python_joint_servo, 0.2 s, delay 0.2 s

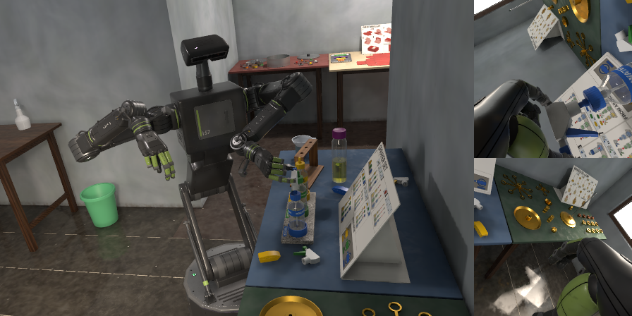R joints 80 72 -49 120 79 -83 33, 450 -291 1116, 11 2 -99, 97 21 11, 72, tips 15 3 125, 24 90 126, 6 91 125, -10 41 66, -22 39 59. L joints 110 10 -123 108 34 -99 47, 551 107 1036, 50 82 -28, -85 52 0, 49, tips 16 -2 125, 15 -89 126, 6 -45 62, -10 -42 56, -22 -42 51. Torso joints 404. Base. Camera 1596 -424 1642, -87 29 -41, 36 93 -11
right.servo_j([1.405, 1.254, -0.863, 2.098, 1.374, -1.449, 0.582])
right.gripper.move(0.072)
right.move_thumb(0.015, 0.003, 0.125)
right.move_index(0.024, 0.090, 0.126)
right.move_middle(0.006, 0.091, 0.125)
right.move_ring(-0.010, 0.041, 0.066)
right.move_little(-0.022, 0.039, 0.059)
left.servo_j([1.926, 0.168, -2.145, 1.888, 0.590, -1.721, 0.820])
left.gripper.move(0.049)
left.move_thumb(0.016, -0.002, 0.125)
left.move_index(0.015, -0.089, 0.126)
left.move_middle(0.006, -0.045, 0.062)
left.move_ring(-0.010, -0.042, 0.056)
left.move_little(-0.022, -0.042, 0.051)
torso.move(0.404)
base.move(0.000, 0.000, 0.000)

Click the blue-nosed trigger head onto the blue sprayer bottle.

right.servo_j([1.405, 1.251, -0.864, 2.094, 1.373, -1.450, 0.581])
right.move_little(-0.021, 0.039, 0.058)
left.servo_j([1.900, 0.161, -2.157, 1.879, 0.574, -1.721, 0.833])
left.gripper.move(0.034)
left.move_thumb(0.019, -0.045, 0.119)
left.move_index(0.018, -0.047, 0.118)
left.move_ring(-0.010, -0.043, 0.056)
left.move_little(-0.021, -0.042, 0.051)
